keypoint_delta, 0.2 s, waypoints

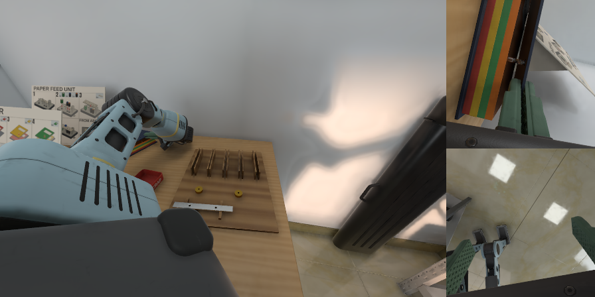R 475 222 -218, 0 100 0, 56 0 -83, 110. L -382 351 668, -98 11 17, -10 -99 3, 3. Base. Head 56 33. Camera 408, 0 54 84, 100 0 0

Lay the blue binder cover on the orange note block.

R500500500 L502500500502507501501498501 B500500500
